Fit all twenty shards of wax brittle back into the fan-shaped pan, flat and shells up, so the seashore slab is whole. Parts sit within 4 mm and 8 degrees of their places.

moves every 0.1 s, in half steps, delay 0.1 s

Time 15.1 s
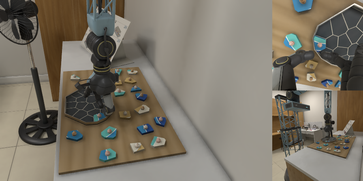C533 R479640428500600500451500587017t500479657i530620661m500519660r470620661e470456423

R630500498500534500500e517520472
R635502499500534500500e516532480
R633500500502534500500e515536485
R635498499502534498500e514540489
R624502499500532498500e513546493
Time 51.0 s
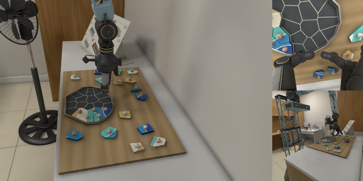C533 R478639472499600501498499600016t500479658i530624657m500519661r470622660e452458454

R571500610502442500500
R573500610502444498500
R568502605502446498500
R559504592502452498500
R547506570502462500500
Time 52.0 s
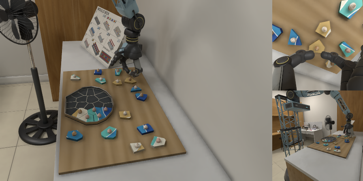C533 R502641508499600500436499577016t500479658i530624657m500519661r470622660e450480461

hold
R500510500
R502518500
R502528500
R502528500t500503500m500498500r500503497
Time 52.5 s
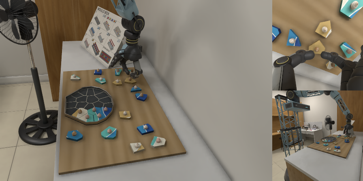C533 R502643508499600501436499577016t500479658i530624657m500519661r470622660e450482461

R500526498t500506500m500494500
R500518500
R502508502t500505499m500494499
Rt500499499m500499499
Rt500501498i500498502m500496497r500502498
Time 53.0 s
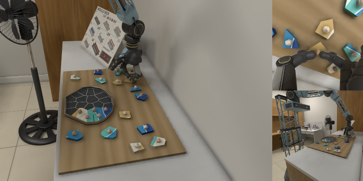C533 R502648508499600501437499577008t500483659i530624657m500515661r470621660e451487461

Ri500497503r500499500
Ri500495504r500498501
Ri500494505m500497499r500499501
Ri500494505r500501499
R500494498i500495504r500502498
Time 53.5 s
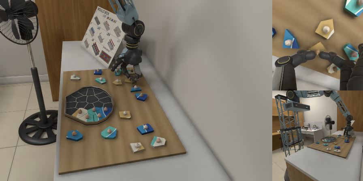C533 R502648508499600501436499577009t500482658i530619661m500514660r470615665e451487461

R500488498i500494504
R500478500i500494504r500497502
R498470498r500495503e495470503
R489464488500504500500e491454504
R476466472500512500500r500496502
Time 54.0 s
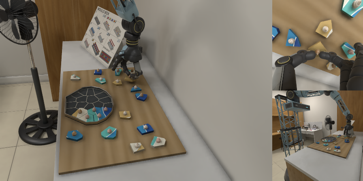C533 R502643508499600501437499577009t500482658i530611667m500514660r470613666e451483461

R462472453500520500500
R447480437500528500500
R431490420498534500500
R422496408498540500500
R419500400498542502500
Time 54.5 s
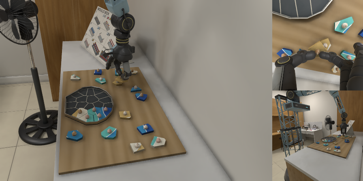C533 R489638493500600501455499590008t500482658i530611667m500514660r470610667e448468460

R419498400500544502500
R417498402500542502500
R415500403498542500500
R417500402498542500500
R417500402498542502500
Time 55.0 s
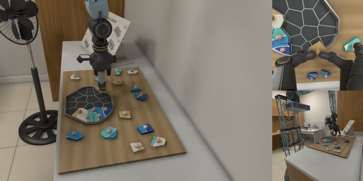C533 R468638468501600501492499600008t500482658i530611667m500514660r470610667e450456454

R417498402498542502500
R419498404498542502500e548496435
R426500415500536500500e551504430
R438500427500530500500
R455502448500522502500
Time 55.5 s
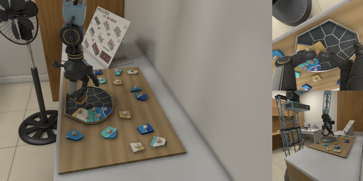C533 R449638445501600501527499596008t500482658i530611667m500514660r470610667e460454440

R469504466500516502500
R484514481
R492522489498504502500
R497526496
R498524500
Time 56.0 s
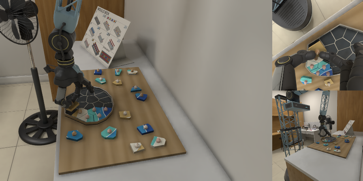C533 R443641438500600501537499593008t500482658i530611667m500514660r470610667e466458433

R500514500
hold
R500500500502500498500
hold
hold
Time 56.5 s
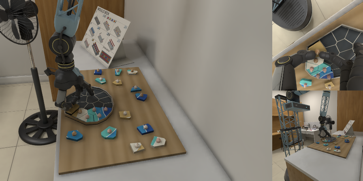C533 R443644438500600501537499593008t500482658i530611667m500514660r470610667e467462433

hold
R500500498
R500502498500502500500
R500506498
R500508500
R498510498
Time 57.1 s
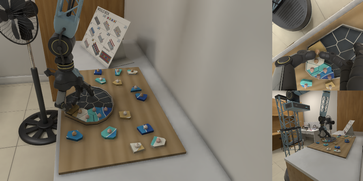C533 R443645438500600501538499592008t500482658i530611667m500514660r470610667e468463432

R497510496
R499510496
R499508496
R499506496
hold
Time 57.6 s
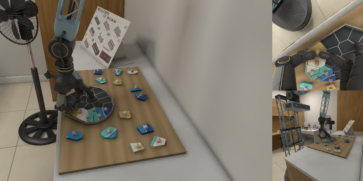C533 R443647437500600501538499592008t500483658i530611667m500514660r470610667e468466432

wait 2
Rt500501500m500498499
Rt500501500m500499500
Rt500499500m500501500
hold
Rt500498500m500502500
Rt500499500
Rt500498500m500503500
R500498500t500498500i500507495m500503500r500507495
R500492500t500498500i500510493r500509494
R500482500i500510493r500509494
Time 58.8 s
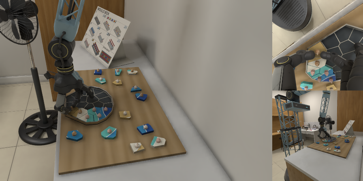C533 R443647437501600501538499592015t500480658i530614665m500518661r470613665e469466432

R504474499i500508494r500507495
R508468500r500506495
R527470501i500502498
R549476498500502500500i500501499
R577486497
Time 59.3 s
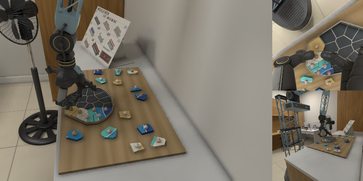C533 R446640437501600501538499592016t500479658i530623658m500519661r470623658e467459431

R602494498500504500500r500501499
R616500497
R620500496498504500500
R620500496500504500500
R620500498500504500500
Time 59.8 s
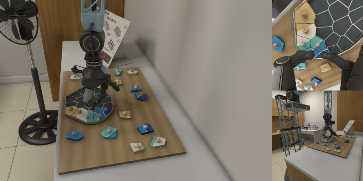C533 R473639436500600501541499591016t500479658i530624657m500519661r470625657e467455430

R613502495500504500500
R599504496
R575506497500502498500e505522503
R551508500e503520505
R529506500e502510502
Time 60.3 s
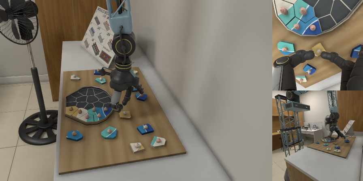C533 R497640436500600501543500590016t500479658i530624657m500519661r470625657e468459429

Re502506500
hold
hold
hold
R500510498
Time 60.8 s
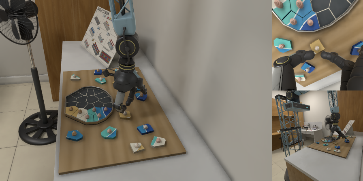C533 R500641436500600501543499590016t500479658i530624657m500519661r470625657e468461429

R500518498
R500528498
R502528502t500502500m500498499
R500526500t500505500m500494499
R500518500
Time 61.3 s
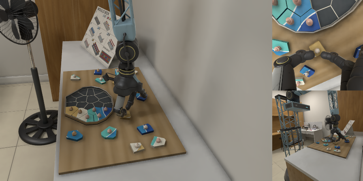C533 R500646436500600500543499590015t500480658i530624657m500518660r470625657e470465429

Rt500504500m500495500
R500502500t500504500m500495500
Rt500500499i500499501m500498499r500499501
Ri500496504m500497498r500496504
Rt500500498i500494505r500494505
Rt500503498m500496498r500493506
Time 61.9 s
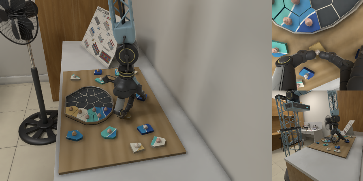C533 R500648436500600501543499590008t500483658i530624658m500514660r470624658e470467429

Rt500503499i500497503r500492506
R500494500r500493506
R500488500i500501499r500494504
R500478500
R498470498i500499501r500500499
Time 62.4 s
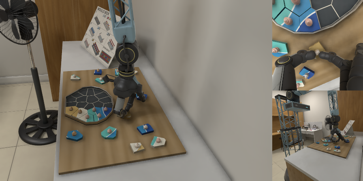C533 R500647436500600501543499590008t500482658i530617664m500513660r470614666e470467429

R484464503500490502500i500498502r500499500
R467466507500476502500
R446472513500456500500i500500499
R424482517500440500500
R403490526500426500500i500500499
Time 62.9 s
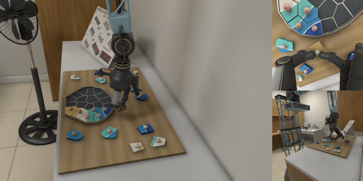C533 R493639437500600501528499596008t500483658i530614666m500514660r470611667e468458429

R389496526500416500500i500496503
R384500530500410500500
R383500528500408500500
R381500528500410500500
R385498525498412500500e448498576
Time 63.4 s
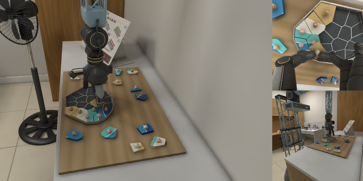C533 R466638443500600501456499590008t500483658i530611667m500514660r470611667e462454437

R396500523498422500500e447502572
R414500519500434502500e448504566
R438502515500452502500e457506551
R457504509500468500500e471506537
R476514505500482500500
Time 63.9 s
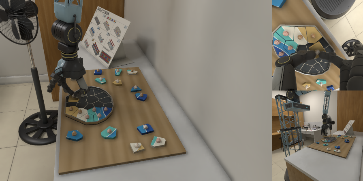C533 R442638448499600501411499545008t500483658i530611668m500514660r470611667e449454455

R488522500
R496524501500496500500
R498522500
R500512502500500500500
R502504500
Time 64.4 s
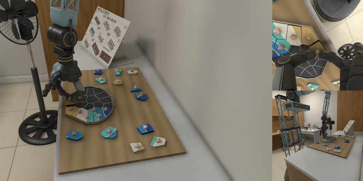C533 R439643449499600500407499537008t500483658i530611668m500514660r470611667e447459459

hold
hold
hold
R500502500
R502504500
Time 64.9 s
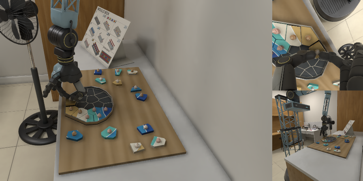C533 R439644449499600500407499537008t500483658i530611668m500514660r470611667e448460458

R502506500
R500508500
R498510498
R498510498
R500510498
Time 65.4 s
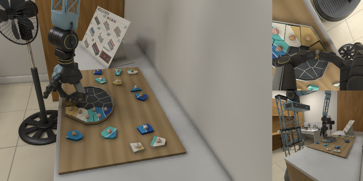C533 R439646449499600500407499537008t500483658i530611668m500514660r470611667e448462459

R500508498
hold
R500502498
hold
hold
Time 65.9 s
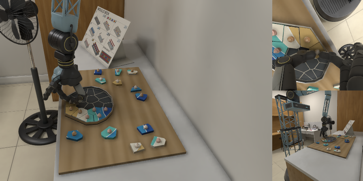C533 R439647449499600500407499537008t500483658i530611668m500514660r470611667e448464459

Rt500502499m500497498
Rt500501500m500499500
Rt500499500m500501500
hold
Rt500498500m500502500
Rt500498500
Rt500499500i500505496m500502500r500505497
R500498500t500497500i500509493m500504500r500509494
R500496500t500498500i500511492r500510493
R500488500i500509493r500508493
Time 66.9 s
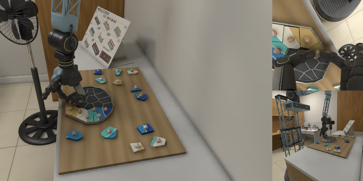C533 R439647449499600500407499537014t500480658i530617663m500517660r470617663e448464459

R500478500r500506495
R501470506i500502498
R503468516i500503497
R509474543i500504496
R517480572500498500500
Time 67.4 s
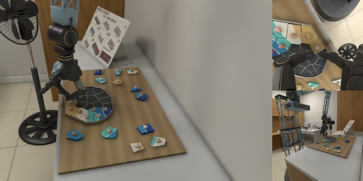C533 R439641451499600501407499537017t500479658i530622660m500519660r470624657e447458459

R525490601500496500500i500504496
R531496622500496500500i500503497
R533500634500496500500
R532502636500496500500
R532502636500496500500
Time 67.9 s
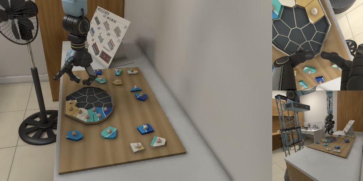C533 R446639479499600500406499534017t500479658i530621660m500519660r470624657e439455464

R532500636500496500500i500503497
R531500634502496500500e474534532
R531500633502496500500
R526504619502496500500i500503497
R523506602
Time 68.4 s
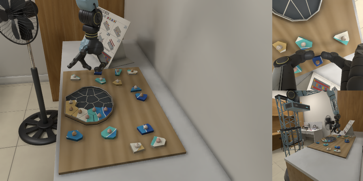C533 R453639513498600500405498531017t500479658i530620662m500519660r470624657e433463472

R518508570i500503497
R513506544i500503497
R504504520502498498500i500506494
hold
hold
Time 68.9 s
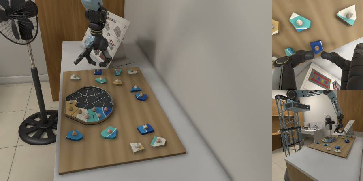C533 R456641527499600500404499529017t500479658i530618663m500519660r470624657e431472476

hold
hold
R502500500
R502504500
R502514500
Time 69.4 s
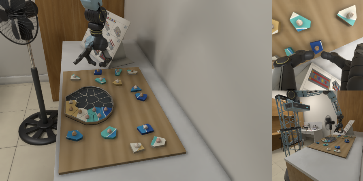C533 R457641527499600501404499529017t500479658i530619662m500519660r470624657e430471476

R502522498
R500528498
R500528500t500504500m500496500
R500522500t500505500m500495500
R500514500t500505500m500495500
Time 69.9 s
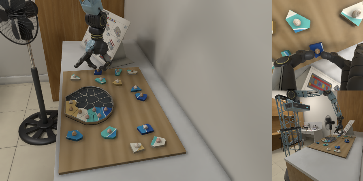C533 R457647527499600500404499529014t500480658i530619662m500517660r470624657e431476477

Rt500504500m500494500
Rt500504500m500494500
Rt500500499i500505495m500497498r500499501
Ri500502498r500494505
Rt500501498i500501500r500493506
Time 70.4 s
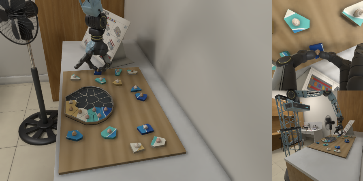C533 R457648527499600501404499529008t500483659i530619662m500514661r470624657e431478477

Ri500499500r500492506
R500496498t500503499m500497499r500493505
R500492500i500497502r500494504
R500482500i500494504r500495503
R500474500
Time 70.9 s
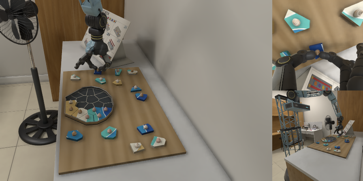C533 R457647527499600501404499529008t500483658i530616664m500514661r470613666e431478477

R502466489
R507464474
R515468452500502502500
R521478431
R528486407500504500500
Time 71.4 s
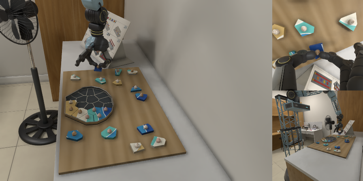C533 R459639521499600501405499530008t500483658i530611667m500514661r470610667e433469474

R531494390e540466457
R535496379498504500500e545470452
R536500374e552476445
R536498374498504502500e557478438
R534500375
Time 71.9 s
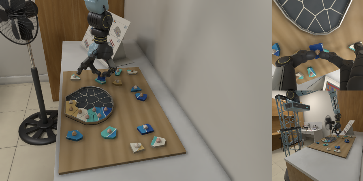C533 R467638492499600501405499533008t500483658i530611667m500514661r470610667e444460462

R536498376500504500500
R534500377
R532500383498504500500
R528500398
R523500422
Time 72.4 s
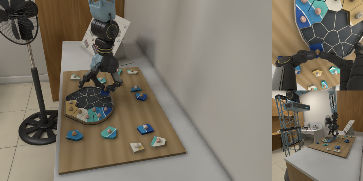C533 R476638461499600500407499535008t500483658i530611667m500514661r470610667e458457444

R515502444500502500500
R509510465
R505518483
R503524493
R500524498
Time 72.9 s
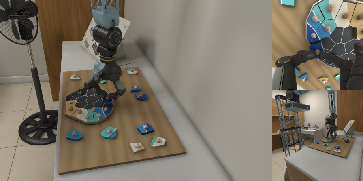C533 R479641451498600501407498536008t500483658i530611667m500514661r470610667e465458435

R500518498
hold
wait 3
R500500500
R502502502
R502506500
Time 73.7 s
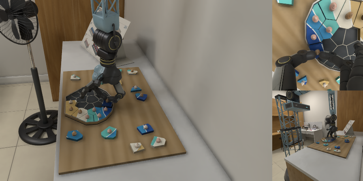C533 R479644450499600500407499536008t500483658i530611667m500514661r470610667e465461436

R500508500
R500510500
R502510500
R502510500
R502508498
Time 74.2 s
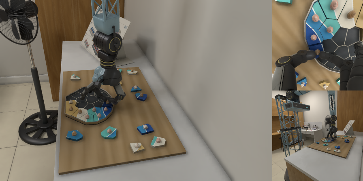C533 R480646450499600500407499536008t500483658i530611667m500514661r470610667e466463436

R502506498
hold
R500500500
hold
Rt500501499
Rm500499500
Rt500499500m500501500
